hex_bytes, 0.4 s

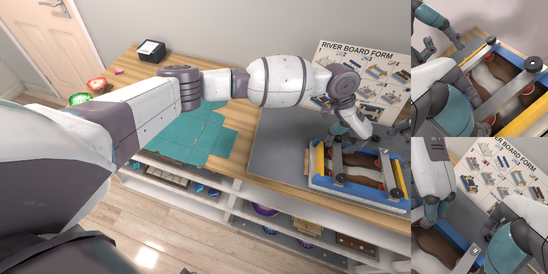R 603 530 338, 0 100 0, 5 0 100, 55, tips 22 6 153, 21 109 155, 9 54 93. L 463 586 385, 0 100 0, -88 0 48, 18, tips 21 -31 153, 23 -85 155, 9 -54 93. Base. Camera 675, 0 81 59, 100 0 0

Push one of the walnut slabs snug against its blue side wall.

8008008008008008008AA8008008008008008008008008008027FF883800800800D9D800800800800800800800800800800800800
